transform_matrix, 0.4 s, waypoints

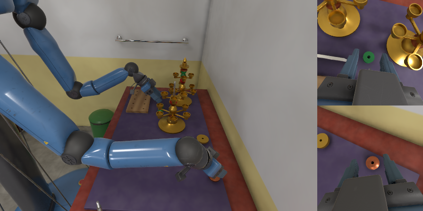R 724 -341 84, 63 24 -74, 35 -93 0, 58. L 628 150 99, 65 -18 -74, -26 -97 0, 50. Base. Camera 430 -691 596, 19 82 -54, 98 -21 2
right matrix: 0.692 0.355 0.629 0.724 0.262 -0.935 0.239 -0.341 0.673 -0.001 -0.740 0.084; gripper: 0.058
left matrix: 0.718 -0.259 0.646 0.628 -0.190 -0.966 -0.176 0.150 0.669 0.004 -0.743 0.099; gripper: 0.050
base: 0.000 0.000 0.000

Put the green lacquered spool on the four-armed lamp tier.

left matrix: 0.721 -0.259 0.643 0.631 -0.195 -0.966 -0.170 0.148 0.665 -0.003 -0.747 0.086
